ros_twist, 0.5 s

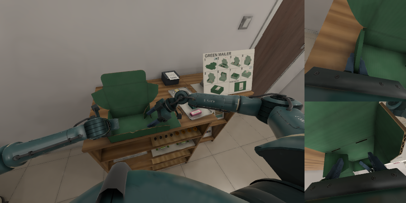R 465 -101 45, 13 72 -68, -98 19 0, 75. L 490 103 29, 63 -2 -78, -2 -100 2, 9. Base. Head -15 42. Camera 110 -22 498, 72 -19 -67, -26 -97 0

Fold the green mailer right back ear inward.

right_twist: {linear: {x: 0.022, y: 0.044, z: 0.004}, angular: {x: -0.14, y: 0.04, z: -0.29}}
right_gripper: {position: 0.081}
left_twist: {linear: {x: 0.001, y: 0.000, z: 0.000}, angular: {x: 0.00, y: 0.00, z: 0.00}}
left_gripper: {position: 0.008}
cmd_vel: {linear: {x: 0.000, y: 0.000}, angular: {z: 0.000}}
head: {pan: 0.00, tilt: 0.00}
